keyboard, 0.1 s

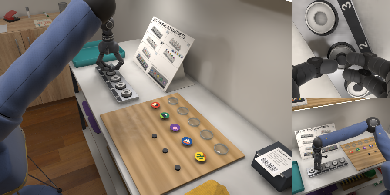R -199 631 1176, 0 100 1, -100 0 7, 10, tips 0 -17 159, 15 17 161, -15 13 159. Base. Camera 672, 0 57 82, 100 0 0

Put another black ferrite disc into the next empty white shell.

> f1 x4 thumb 0 -1 1 index 0 2 1
